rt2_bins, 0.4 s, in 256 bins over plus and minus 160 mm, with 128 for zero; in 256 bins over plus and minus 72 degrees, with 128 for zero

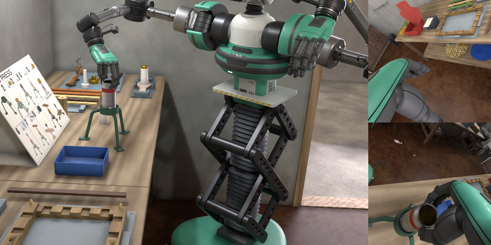R 495 -282 1019, 0 -1 -100, 11 99 -1, 42, tips 13 17 124, 24 74 125, 6 73 125, -10 40 61, -21 41 54. L 418 397 1198, 0 0 -100, -100 0 0, 96, tips 15 12 123, 21 -106 124, 4 -106 125, -13 -107 122, -28 -104 102. Base. Camera 1531 911 1472, -73 -59 -35, -64 76 5

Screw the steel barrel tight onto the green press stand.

0 128 127 128 129 128 52 182 128 128 128 128 128 128 128 128 128 128 129 126 128 128 126 128 128 128 128 128 128 0 128 128 128 128 128 128 128 128 128 128 128 128 128 128 128 128 128 128
